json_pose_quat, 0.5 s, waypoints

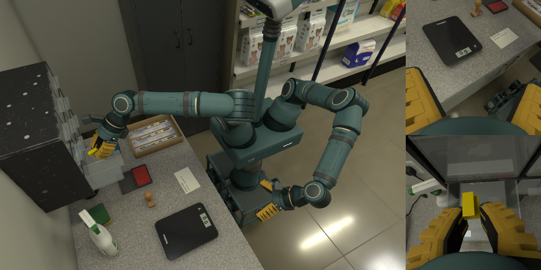R 119 -722 1299, 7 -66 -74, -99 -11 0, 17. L 440 -282 1132, -53 -63 -57, -76 64 0, 87. Camera 758 -653 1990, -59 29 -75, 44 90 0
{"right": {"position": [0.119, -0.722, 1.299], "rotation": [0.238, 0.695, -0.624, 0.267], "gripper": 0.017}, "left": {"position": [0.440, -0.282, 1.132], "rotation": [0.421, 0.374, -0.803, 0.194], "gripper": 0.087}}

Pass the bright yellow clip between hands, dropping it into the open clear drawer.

{"right": {"position": [0.109, -0.734, 1.253], "rotation": [0.229, 0.699, -0.629, 0.251], "gripper": 0.012}}
